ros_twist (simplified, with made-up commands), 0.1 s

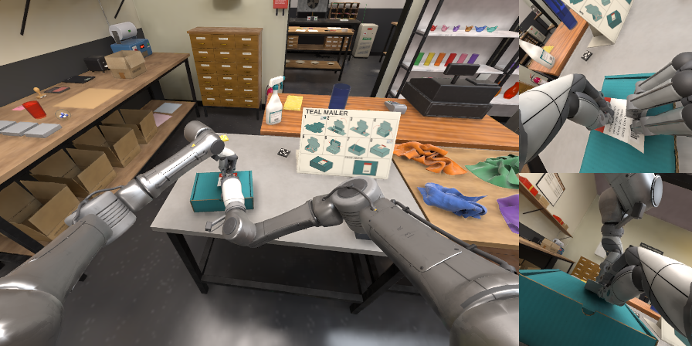R 674 161 103, 75 27 -61, 61 7 79, 0, tips 17 42 134, 25 54 135, 6 54 135, -11 50 131. L 741 169 90, -12 11 -99, -72 68 17, 0, tips 17 -43 135, 24 -52 134, 7 -53 135, -11 -55 131. Base. Head 3 42. Camera 139 5 665, 73 4 -68, 5 -100 0

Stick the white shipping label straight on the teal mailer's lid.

right_twist: {linear: {x: 0.000, y: 0.000, z: 0.000}, angular: {x: 0.00, y: 0.00, z: 0.00}}
right_gripper: {position: 0.000}
right_thumb: {thumb_x: 0.000, thumb_y: 0.000, thumb_z: 0.000}
right_index: {index_x: 0.000, index_y: 0.000, index_z: 0.000}
right_middle: {middle_x: 0.000, middle_y: 0.000, middle_z: 0.000}
right_ring: {ring_x: 0.000, ring_y: 0.000, ring_z: 0.000}
left_twist: {linear: {x: -0.018, y: -0.004, z: -0.023}, angular: {x: 0.02, y: 0.01, z: 0.00}}
left_gripper: {position: 0.000}
left_thumb: {thumb_x: 0.000, thumb_y: 0.000, thumb_z: 0.000}
left_index: {index_x: 0.006, index_y: -0.010, index_z: 0.000}
left_middle: {middle_x: 0.000, middle_y: 0.000, middle_z: 0.000}
left_ring: {ring_x: 0.000, ring_y: 0.000, ring_z: 0.000}
cmd_vel: {linear: {x: 0.000, y: 0.000}, angular: {z: 0.00}}
head: {pan: 0.00, tilt: 0.00}
